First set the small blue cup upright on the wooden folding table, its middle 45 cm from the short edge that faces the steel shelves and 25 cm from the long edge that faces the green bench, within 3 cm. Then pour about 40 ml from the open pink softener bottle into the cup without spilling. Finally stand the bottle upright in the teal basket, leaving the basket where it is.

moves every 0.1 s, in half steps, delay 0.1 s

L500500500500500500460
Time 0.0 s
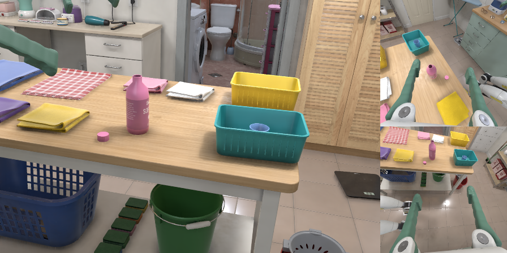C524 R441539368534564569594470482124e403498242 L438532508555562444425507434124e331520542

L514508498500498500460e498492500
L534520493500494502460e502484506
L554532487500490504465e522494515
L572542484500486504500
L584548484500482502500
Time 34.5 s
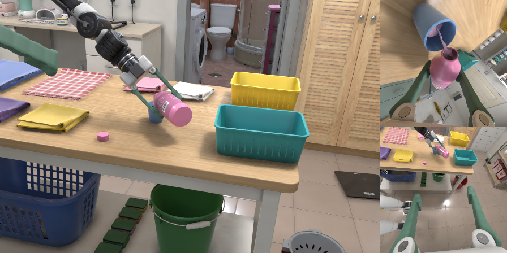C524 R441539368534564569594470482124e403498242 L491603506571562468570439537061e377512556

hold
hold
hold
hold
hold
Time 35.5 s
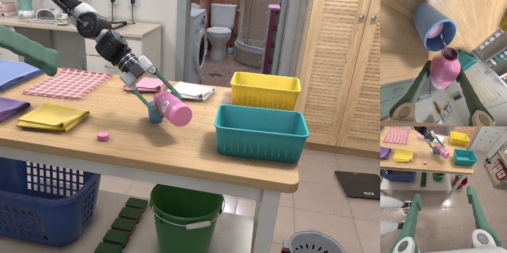C524 R441539368534564569594470482124e403498242 L491603506571562468570439537061e377512556

hold
hold
hold
L498500504512498506500
L494502508524498511500
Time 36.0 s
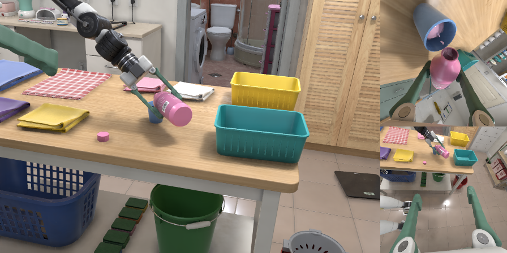C524 R441539368534564569594470482124e403498242 L491603506571563469570439537061e377512556

L492500510528500515500
L494498512524500513500
L496498508514500510500
hold
hold
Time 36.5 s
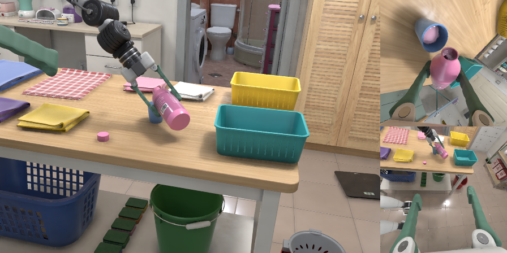C524 R441539368534564569594470482124e403498242 L489603509564575483576441525061e381510556

L500498500500500498500
Le496508502
hold
hold
hold
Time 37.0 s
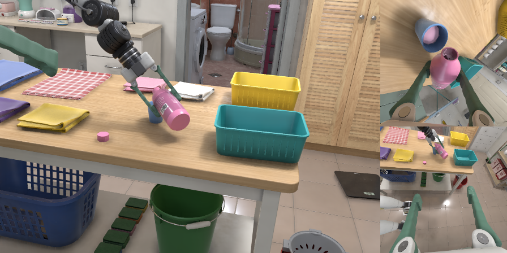C524 R441539368534564569594470482124e403498242 L489603509564575483576440525061e380510556

L500500500
hold
hold
hold
hold
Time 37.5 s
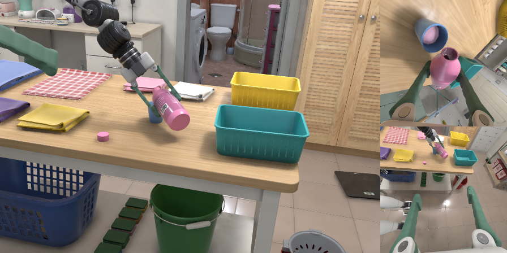C524 R441539368534564569594470482124e403498242 L489603509564575483576440525061e380510556

hold
hold
hold
hold
L498494500508500506500
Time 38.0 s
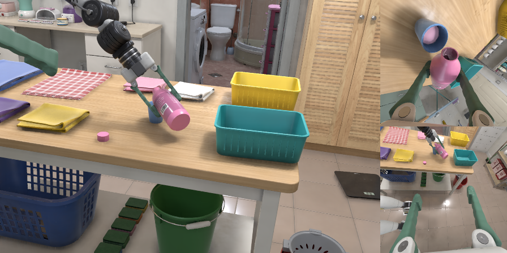C524 R441539368534564569594470482124e403498242 L489603509564575483576440525061e380510556

L498490502516500510500
L498486504524500513500
L500484504528502515500
L504480504532504515500
L508474504534506515500
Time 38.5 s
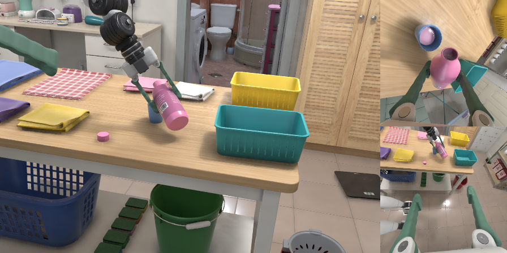C524 R441539368534564569594470482124e403498242 L489600510556583497582445512061e388509556

L516470502536508513500
L524464497536514509500
L536460489532520503500
L546458485526526497500
L552456483522530494500
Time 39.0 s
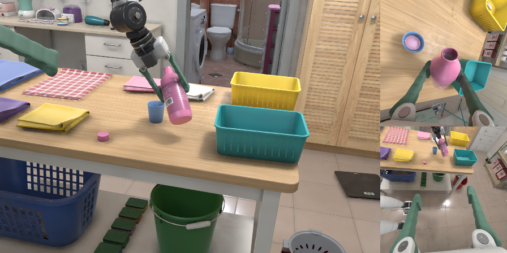C524 R441539368534564569594470482124e403498242 L495591508551584516586451484061e410509552

L554456481522532494500
L554456479520532494500
L553458477520532494500
L554456479520532492500
L554458479520532492500e518488492
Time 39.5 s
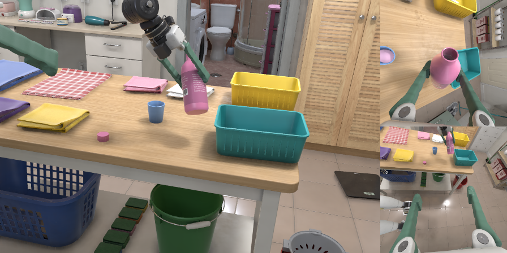C524 R441539368534564569594470482124e403498242 L510580503560578516573454450061e419508548

L552462479518532492500
L552466479518532492500
L552474479520532494500
L554476479520532494500
L554480479520532494500
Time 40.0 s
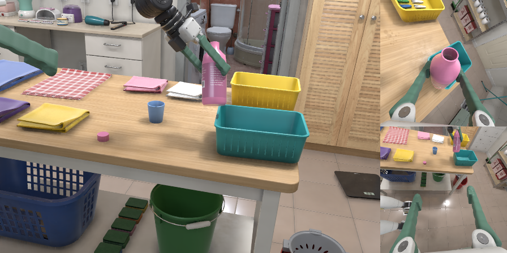C524 R441539368534564569594470482124e403498242 L524571497569572510551462423061e424506546

L552484479518532492500
L550488479518532492500
L550490479520532492500
L551494477520532494500
L551498477520534494500
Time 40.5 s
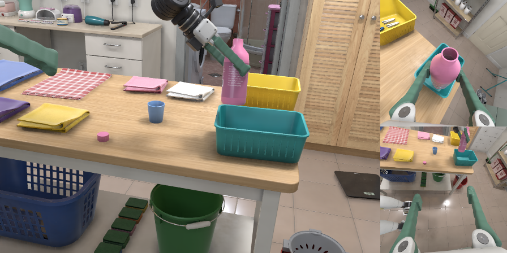C524 R441539368534564569594470482124e403498242 L538568491575566502524476406061e428506544

L552500479520534494500
L550506479518532494500e520496488
L548516479518530494500e522502486
L546526479518530492500e522506486
L536554483514524494500e522518484
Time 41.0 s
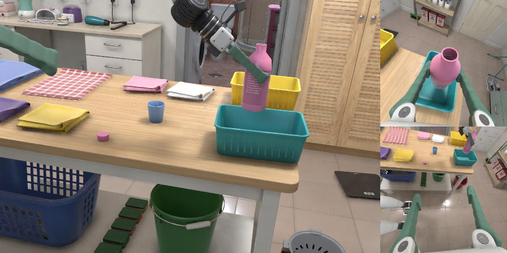C524 R441538368534564569594470482124e403498242 L552570486577563491494493400061e433507540

L526574489510518496500e522524484
L512586496
L500586500
L496570500
L496554498
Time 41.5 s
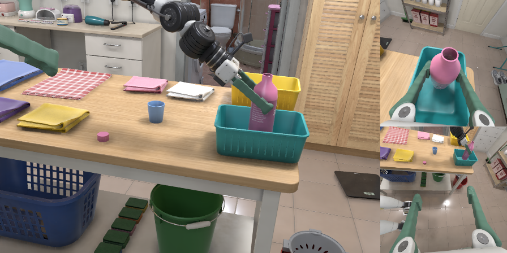C524 R441539368534564569594470482124e403498242 L557590484578561486483500402061e439513536

L498542500
L500530500
L498516500
L498504500
hold
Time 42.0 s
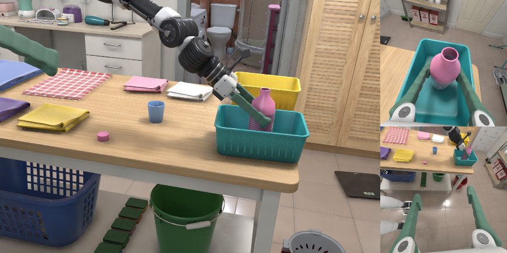C524 R441539368534564569594470482124e403498242 L557598483578561486483500401061e440517534

hold
L500504500500500502531
hold
L500504500500500500500
hold
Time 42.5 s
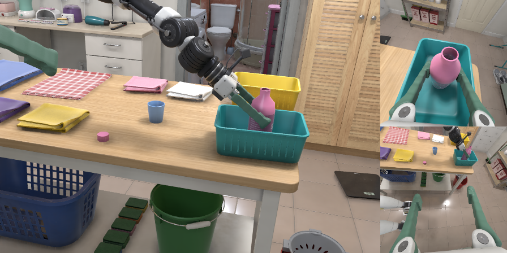C524 R441539367534564569594470482124e403498242 L557599483577562486483500401068e441517534

hold
hold
L496496502
L478482504
L460466507
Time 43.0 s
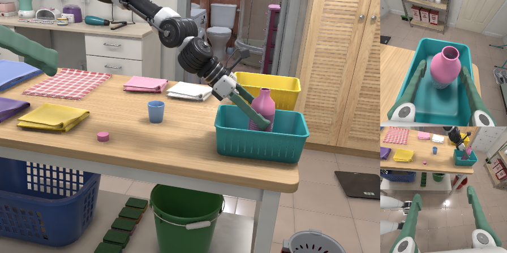C524 R441539367534564569594470482124e403498242 L556598484578561487483500401092e440517534

L444450509
L438438511
L442432509
L450434507
L462448507
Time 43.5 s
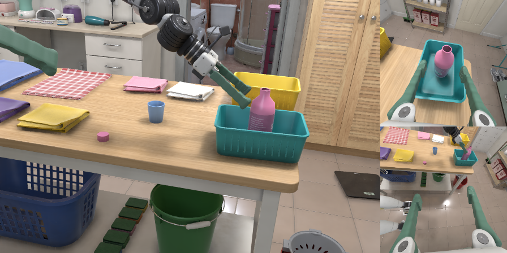C524 R441539368534564569594470482124e403498241 L541583486578561487483500401092e427512544

L474464505
L488482502
L498494502
hold
hold
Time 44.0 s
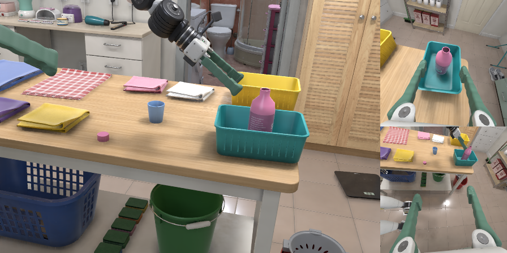C524 R441539368534564569594470482124e403498242 L537576487578561486483500401092e421510547

hold
hold
hold
hold
hold
